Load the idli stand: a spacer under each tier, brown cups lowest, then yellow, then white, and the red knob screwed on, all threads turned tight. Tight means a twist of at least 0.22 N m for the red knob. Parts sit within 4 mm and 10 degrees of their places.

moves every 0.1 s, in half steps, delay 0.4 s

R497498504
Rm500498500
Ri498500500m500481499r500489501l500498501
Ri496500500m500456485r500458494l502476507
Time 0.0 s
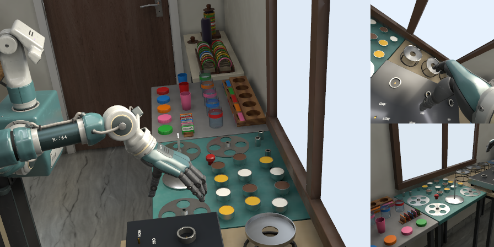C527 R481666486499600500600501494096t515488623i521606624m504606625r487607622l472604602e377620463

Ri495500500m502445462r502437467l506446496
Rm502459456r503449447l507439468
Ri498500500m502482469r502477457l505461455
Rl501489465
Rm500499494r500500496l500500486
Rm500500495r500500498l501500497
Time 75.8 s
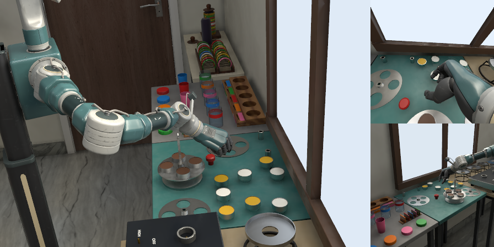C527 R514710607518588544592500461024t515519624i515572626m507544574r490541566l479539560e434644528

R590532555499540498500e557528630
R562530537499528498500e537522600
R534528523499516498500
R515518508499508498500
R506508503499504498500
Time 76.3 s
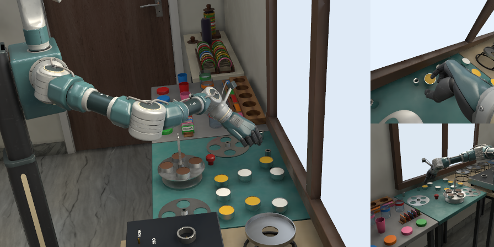C527 R542715622535588531566501425020t515522624i515571625m507544574r490541566l479539560e458654558

hold
hold
hold
hold
hold
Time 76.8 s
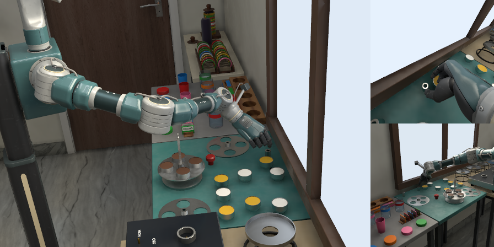C527 R550720626539588527557500418020t515522624i515571625m507544574r490541566l479539560e463657573

R502516504
R506532508
R509544509
R509540509t500503500i500497500
R506532508t500505500i500495500
R503522505
R502510504t500504500i500495500
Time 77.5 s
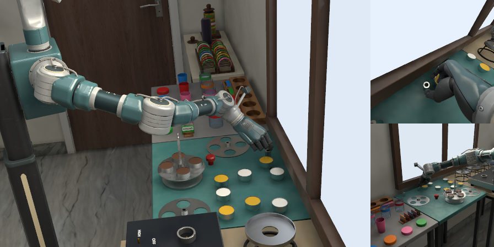C527 R551724627539588527557500418020t515522624i515571625m507544574r490541566l479539560e463659575

Rt500504500i500495500
Rt500504500i500495500
Rt500504500i500494500
Rt500501499i500497499
Rt500506498i501493498m500500499r500500499l500500499
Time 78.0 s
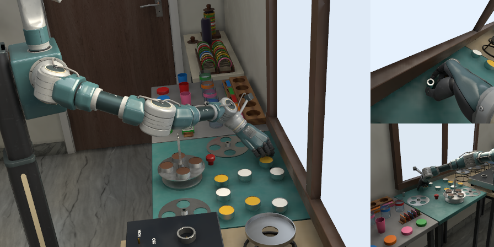C527 R553731628539588527557500418012t515528624i515565626m507544574r490541566l479539560e463663580

Rt501511497i502490496m500500497r500500497l500500497
Rt501513496i502489496l501500497
Rt502513496i502488496m500500497r500500497
Rm500500497r500500497l501501497
Rm500500497
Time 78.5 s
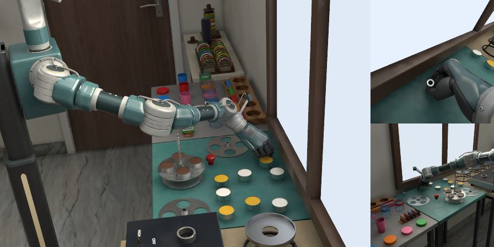C527 R553731628539588527557500418008t515529624i515562625m507544573r490540565l479539559e463663580

Rt501512497m500500497r500500497l500500498
Rm500500497r500501497l500500498
hold
Rt502512497m500500497r500501498l500501498
hold
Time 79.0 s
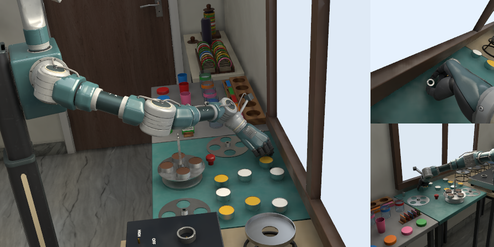C527 R553731628539588527557500418007t515531624i516561625m507544569r490540561l479540555e463663580

Rm500500497r500501498
R490488498
R480474497500498500500m500501499r499501499l500501499
R463454490500490500500e495472448
R442440483498476501500e485460415
R423428473498458501500e471450384
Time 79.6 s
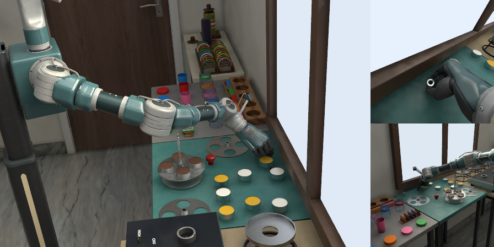C527 R553731628539588527557500418007t515531624i516561625m507544564r490542557l479540552e463663580

R408424467500442500500
R402422463501434502500
R402426463501430502500
R405432466501428502500
R410438466500426500500
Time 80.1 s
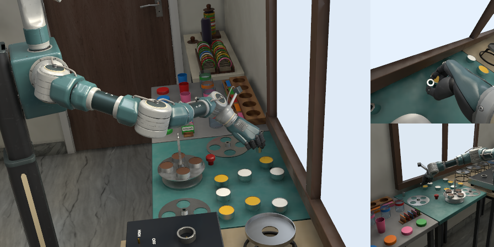C527 R543719625534588532568499427007t515531624i516561625m507545563r490542556l478541551e460656564

R411440468501428502500
R413442467501430502500
R411442468503430501500
R408440467502430499500
R405442466502434499500
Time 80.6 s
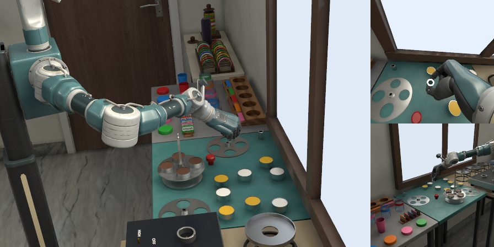C527 R519702616511589545597500477007t515531624i516561625m507545563r490542556l478541551e441644534

R406446468502442499500
R415456472502454499500
R437470479500468500500
R459484487501480502500
R478492493501490502500
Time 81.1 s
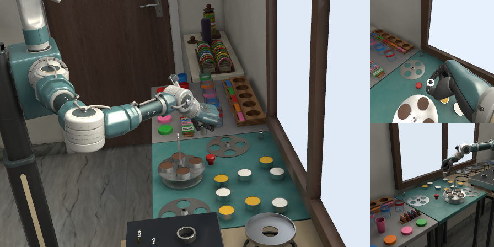C527 R495688608484589543594500534007t515531624i516561625m507545563r490542556l478541551e422638520

Rt503512497r500501499
R494498501
hold
hold
hold
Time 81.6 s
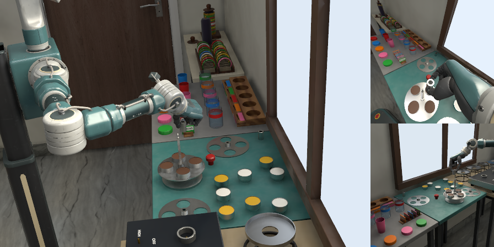C527 R481682602474588539583500556007t515531624i516561625m507545563r490542556l478541551e412636516

hold
R486504507
R475508513501500497500
R473512512
R481514508
R489520506
